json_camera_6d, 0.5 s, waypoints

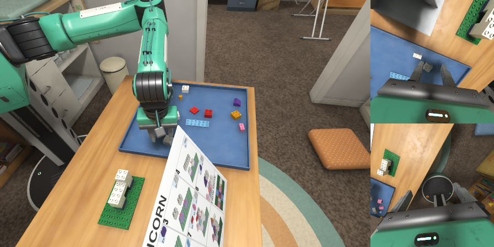R -496 95 328, 3 64 77, -87 39 -29, 110. L -75 45 621, 3 64 77, -100 5 0, 46. Base. Camera 1398, -3 -64 -77
{"right": {"position": [-0.496, 0.095, 0.328], "rotation": [0.487, 0.660, -0.572, -0.873, 0.393, -0.290], "gripper": 0.110}, "left": {"position": [-0.075, 0.045, 0.621], "rotation": [0.042, 0.767, -0.640, -0.999, 0.052, -0.004], "gripper": 0.046}, "base": [0.000, 0.000, 0.000]}

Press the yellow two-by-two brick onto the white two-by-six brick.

{"right": {"position": [-0.496, 0.095, 0.328], "rotation": [0.487, 0.660, -0.572, -0.873, 0.393, -0.290], "gripper": 0.110}, "left": {"position": [0.081, -0.027, 0.711], "rotation": [0.291, 0.736, -0.611, -0.956, 0.245, -0.159], "gripper": 0.046}, "base": [0.000, 0.000, 0.000]}
